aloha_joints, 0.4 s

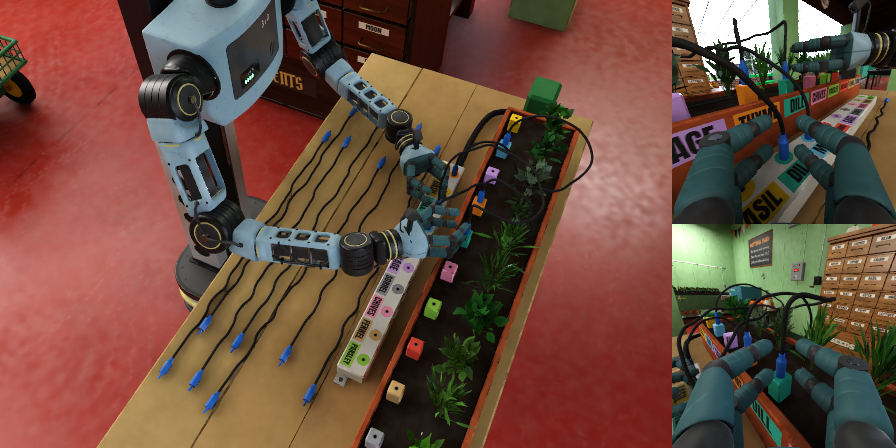R joints 22 21 -13 84 94 -38 18, 647 -127 166, 69 72 -5, 72 -69 7, 23, tips 18 -20 131, 19 20 131, -19 20 131, -19 -19 131. L joints 6 15 -26 90 107 -20 -4, 558 13 76, 70 -71 -1, -71 -70 -6, 24, tips 19 20 131, 19 -20 131, -19 -20 131, -19 19 131. Torso joints 666. Base. Camera 753 -911 1202, -26 53 -81, 90 43 0
[0.107, 0.257, -0.462, 1.574, 1.862, -0.345, -0.076, 0.21, 0.019, 0.020, 0.131, 0.019, -0.020, 0.131, -0.019, -0.020, 0.131, -0.019, 0.019, 0.131, 0.376, 0.360, -0.225, 1.471, 1.649, -0.670, 0.321, 0.21, 0.018, -0.020, 0.131, 0.019, 0.020, 0.131, -0.019, 0.020, 0.131, -0.019, -0.019, 0.131, 0.666, 0.000, 0.000, 0.000]

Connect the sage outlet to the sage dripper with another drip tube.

[0.117, 0.512, -0.573, 1.757, 1.717, -0.253, 0.159, 0.21, 0.019, 0.020, 0.131, 0.019, -0.020, 0.131, -0.019, -0.020, 0.131, -0.019, 0.019, 0.131, 0.175, 0.687, -0.101, 1.791, 1.627, -0.808, 0.506, 0.20, 0.018, -0.019, 0.131, 0.019, 0.020, 0.131, -0.019, 0.020, 0.131, -0.019, -0.020, 0.131, 0.667, 0.000, 0.000, 0.000]
